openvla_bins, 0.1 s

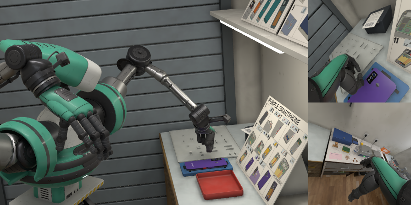R -147 94 1011, 9 96 27, 89 5 -45, 96, tips 15 -12 123, 21 106 124, 4 106 125, -13 107 122, -28 104 102. L 229 201 1998, 10 96 26, -24 28 -93, 0, tips 17 -36 107, 19 -56 107, 6 -44 70, -10 -41 62, -21 -39 56. Base. Camera 1650, -9 -96 -27

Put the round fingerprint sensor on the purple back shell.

128 128 128 128 128 128 255 128 128 128 128 128 128 128 128 128 128 128 128 128 128 128 118 125 142 129 135 130 23 128 128 128 128 128 128 128 128 128 128 128 128 128 128 128 128 128 128
